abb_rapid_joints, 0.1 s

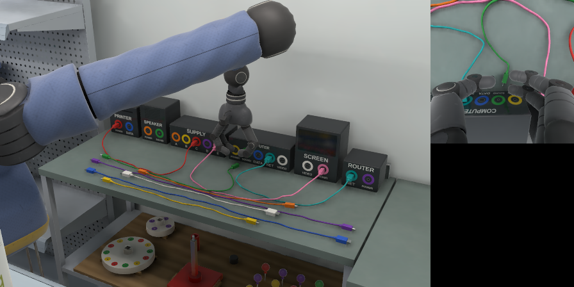R joints 108 33 -120 95 -70 15 54, 812 -209 60, -3 0 -100, -13 99 1, 23, tips 0 -24 159, 15 22 160, -15 22 160. Torso joints 675. Base. Camera -396 -1181 824, 68 60 -42, 65 -76 -2
MoveAbsJ [108.4,32.6,-119.5,95.5,-69.8,14.7,53.8], vmax, fine, tool0;
g_MoveTo 23.4;
Set_thumb [0.0,-23.9,158.7];
Set_index [15.2,21.8,160.0];
Set_middle [-15.2,22.3,160.2];
Set_torso [674.9];
Set_base [0.0,0.0,0.0];

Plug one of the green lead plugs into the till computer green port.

MoveAbsJ [106.8,32.4,-118.5,95.1,-69.5,12.4,61.4], vmax, fine, tool0;
g_MoveTo 23.6;
Set_thumb [0.0,-24.0,159.4];
Set_index [15.2,21.7,160.0];
Set_middle [-15.2,22.4,160.4];
